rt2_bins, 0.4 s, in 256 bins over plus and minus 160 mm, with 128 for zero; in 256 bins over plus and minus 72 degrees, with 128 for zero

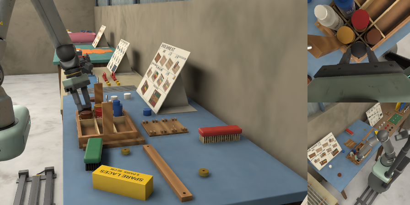R 344 191 68, 24 -18 -95, -61 -79 0, 47. Base. Camera 287 -1065 441, 26 92 -28, 96 -27 0

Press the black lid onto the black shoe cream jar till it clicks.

0 128 128 135 128 128 128 169 128 128 128
